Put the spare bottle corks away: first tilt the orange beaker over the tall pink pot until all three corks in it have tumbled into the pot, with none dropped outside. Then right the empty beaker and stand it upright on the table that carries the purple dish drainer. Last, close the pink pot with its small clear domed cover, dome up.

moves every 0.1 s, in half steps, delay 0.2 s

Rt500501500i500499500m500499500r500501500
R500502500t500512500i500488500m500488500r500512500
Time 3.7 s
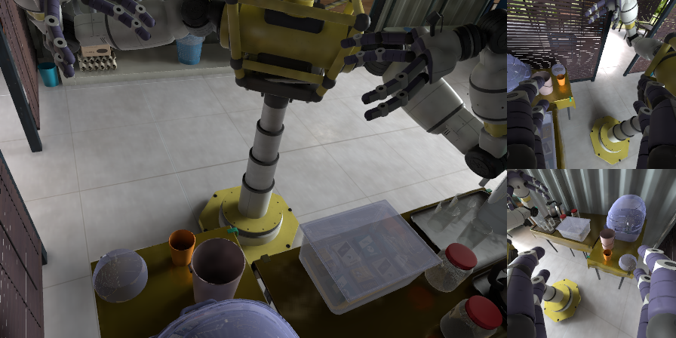C542 R424602462571554455439516423202t529383735i529616735m471616735r471384735e343649570 L588600459413549500492485599202t529617735i529383734m471383734r471617734e726657468

R501504498
R507514496498502501500t500510500i500489500m500489500r500511500
R512526492498504499500t500506499i500490499m500490499r500510499
R519542488496506499500t500505500i500489500m500489500r500511500
R524558483494510500500t500506500i500489500m500489500r500511500
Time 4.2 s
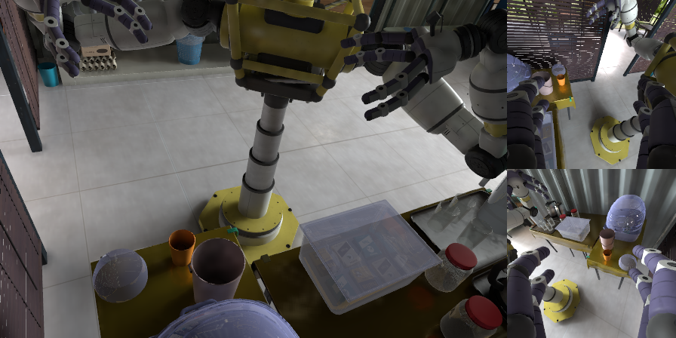C542 R425604461571553454438516423181t529396735i529603735m471603735r471397735e344652571 L588600459413549500492485599202t529617735i529383734m471383734r471617734e726657468

R531572479493512498500t500507500i500489500m500489500r500512500
R538586474491512498500t500508500i500489500m500489500r500511500
R541596469491514498500t500508500i500489500m500489500r500511500
R545604468491516496500t500509500i500489500m500489500r500511500
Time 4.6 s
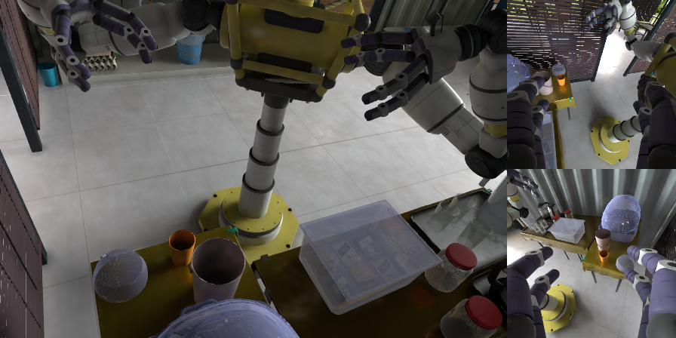C542 R431617457567550446432513428158t529405735i529589735m471589735r471412735e348668573 L588600459413549500492485599202t529617735i529383734m471383734r471617734e726657468

R548606470489516497500t500509500i500488500m500488500r500512500
R545606468489516499500t500509500i500488500m500488500r500512500
R544608466489516499500t500509500i500489500m500489500r500511500
R544606466489516499500t500510500i500495500m500495500r500505500
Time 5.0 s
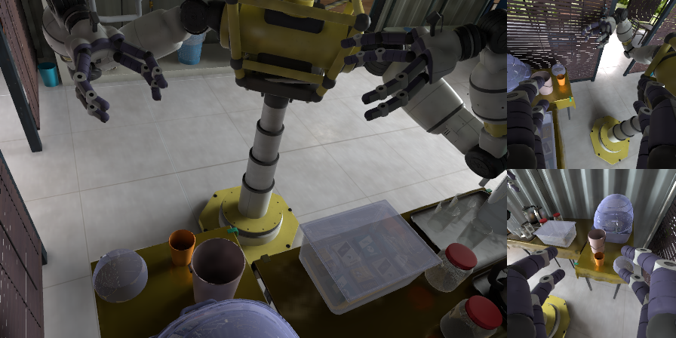C542 R440638449561545435425509435134t529416735i529575735m471575735r471425735e359690579 L588600459413549500492485599202t529617735i529383734m471383734r471617734e726657468

R544606466491516498500t500510500i500496500m500496500r500504500
R541604463491516498500t500510500e577590536
R543606461491516498500t500499500i500495500m500495500r500505500e587592535
R543606463491516498500t500506500i500485499m500485499r500514499e595588540
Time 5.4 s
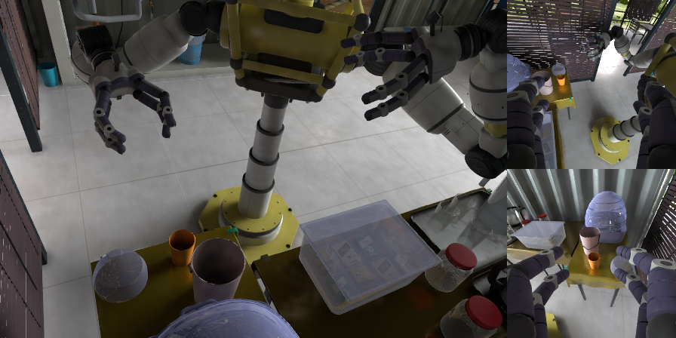C542 R449661441554539425418505443114t529428735i529567735m471567735r471433735e374709587 L588600459413549500492485599202t529617735i529383734m471383734r471617734e726657467

R542604465491516498500t500503500i500496500m500496500r500504500e601582542
R544606466489516499500t500511499i500491499m500491499r500509499e611580545
R546606466491516498500t500501500i500508500m500508500r500492500e619576545
R548602470491516498500r500492500e625568543
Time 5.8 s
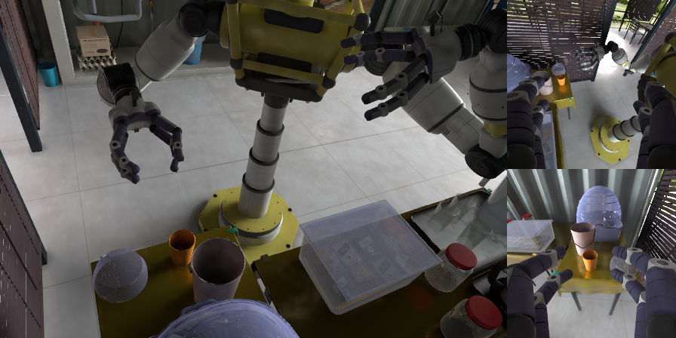C542 R457683432546532417412502453099t529434735i529558734m471558734r471442734e395726595 L588600459413549500492485599202t529617735i529383734m471383734r471617734e726657467

R548594470491516498500
R548588470493514498500i500504500m500504500
R541574469495510497500
R534562472498508499500
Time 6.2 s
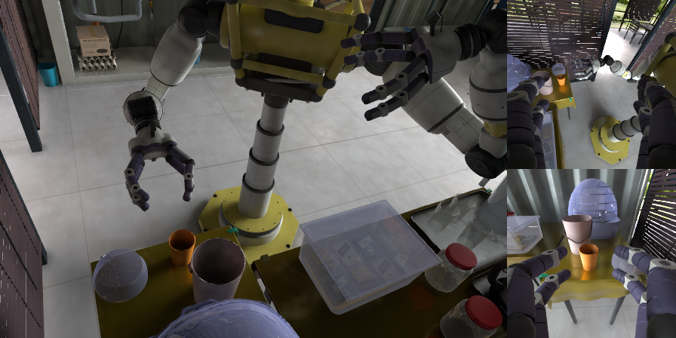C542 R466703424536525410407500463104t529435735i529565734m471565734r471435734e420739603 L588600459413549500492485599202t529617735i529383734m471383734r471617734e726657467

R526548474
R519532478500502500500
R512518484
R507510490
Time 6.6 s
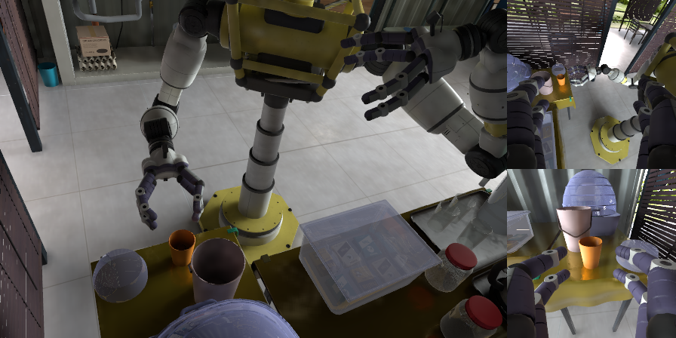C542 R472715419532522408406500467106t529434735i529566734m471566734r471434734e431742603 L588600459413549500492485599202t529617735i529383734m471383734r471617734e726657468

hold
R499502498
hold
hold
